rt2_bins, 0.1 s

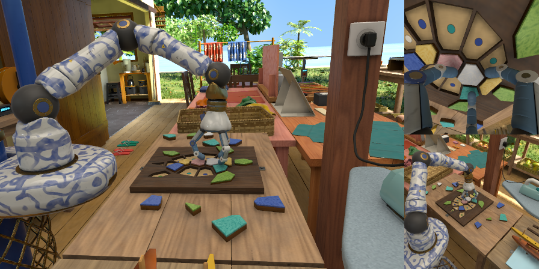R 530 91 31, -6 -12 -99, 100 -1 -6, 57, tips 0 -36 135, 30 17 136, -34 20 138. Base. Camera 578 -705 348, -10 95 -28, 100 9 -4

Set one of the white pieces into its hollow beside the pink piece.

0 128 135 133 128 129 137 153 128 129 129 128 128 128 129 127 127 128 128 128
